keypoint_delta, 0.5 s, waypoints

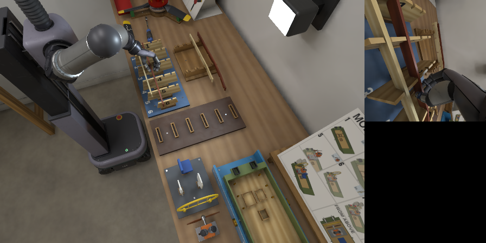R -175 764 691, 10 89 -44, 91 9 40, 7, tips 14 31 104, 18 52 104, 4 50 102, -10 58 102. Base. Camera 843, -3 88 47, 100 4 0

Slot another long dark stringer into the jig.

R573461523489500498515501509t499491500i500504501m500506503r500499500 B500500500
